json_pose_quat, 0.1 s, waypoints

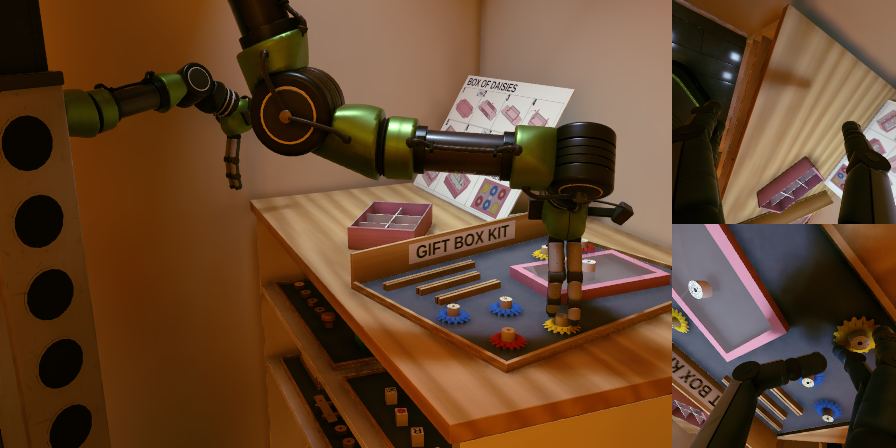R 370 -583 50, 26 13 -96, -86 -42 -29, 34, tips 0 27 115, 12 94 135, -12 62 147. L 573 129 109, 33 -17 -93, 88 -29 37, 126, tips 0 75 146, 12 -74 147, -12 -74 147. Base. Camera -574 -872 413, 78 55 -28, 57 -82 -3
{"right": {"position": [0.370, -0.583, 0.050], "rotation": [0.126, -0.840, 0.522, -0.076], "gripper": 0.034, "thumb": [0.000, 0.027, 0.115], "index": [0.012, 0.094, 0.135], "middle": [-0.012, 0.062, 0.147]}, "left": {"position": [0.573, 0.129, 0.109], "rotation": [0.168, 0.799, 0.571, 0.086], "gripper": 0.126, "thumb": [0.000, 0.075, 0.146], "index": [0.012, -0.074, 0.147], "middle": [-0.012, -0.074, 0.147]}, "base": [0.000, 0.000, 0.000]}

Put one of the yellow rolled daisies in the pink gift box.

{"right": {"position": [0.370, -0.583, 0.049], "rotation": [0.124, -0.840, 0.521, -0.081], "gripper": 0.033, "index": [0.012, 0.089, 0.138], "middle": [-0.012, 0.064, 0.147]}, "left": {"position": [0.573, 0.130, 0.109], "rotation": [0.170, 0.799, 0.571, 0.085], "thumb": [0.000, 0.075, 0.145], "middle": [-0.012, -0.073, 0.147]}, "base": [0.000, 0.000, 0.001]}
